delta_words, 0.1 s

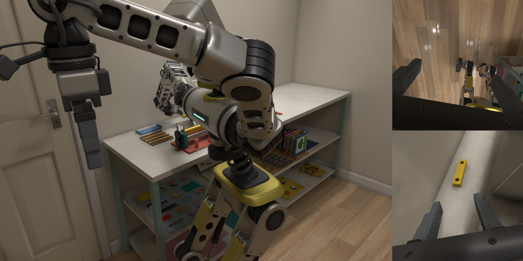R -147 562 1673, 37 57 73, 90 -3 -44, 51. L -177 181 402, 0 100 0, -44 0 90, 110. Base. Camera 622, -2 38 93, 100 5 0

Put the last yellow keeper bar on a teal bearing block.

R right 13 down 3 away 22 tipaway 1 ccw 1 tipleft 1 L right 0 B500500500
